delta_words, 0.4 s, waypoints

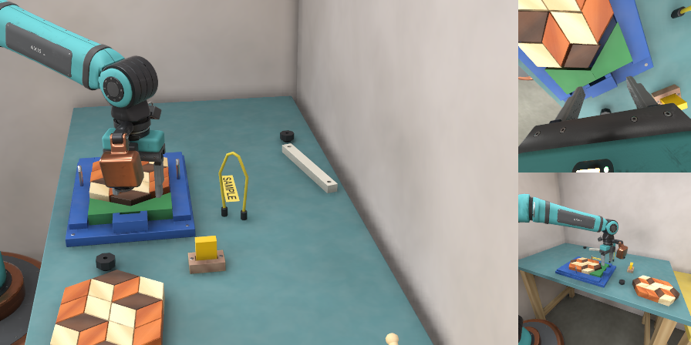R -242 660 1266, -1 100 0, 99 1 -12, 76. Base. Camera 757, 0 44 90, 100 0 0

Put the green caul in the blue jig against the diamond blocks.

R left 18 down 46 near 13 ccw 16 tipright 1 B500500500
